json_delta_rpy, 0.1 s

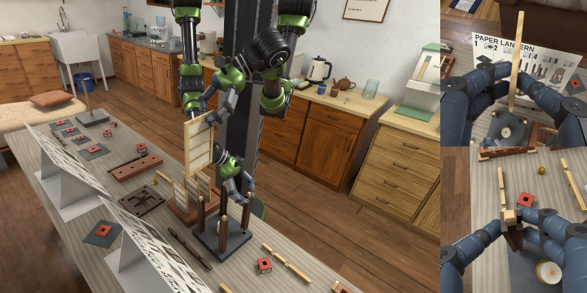R 542 218 198, 38 66 -65, 87 -49 2, 16, tips 0 -18 145, 12 15 147, -12 15 146. L 644 115 520, 74 -18 -65, -26 -96 -4, 0, tips 0 9 145, 12 -8 146, -12 -8 146. Base. Camera 1161 331 795, -80 -28 -54, -35 94 4

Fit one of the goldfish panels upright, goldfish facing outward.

{"right": {"position": {"x": 0.5, "y": 0.0, "z": -3.5}, "rotation": {"roll": 0.2, "pitch": 0.3, "yaw": 0.5}, "grip": 0.01}}
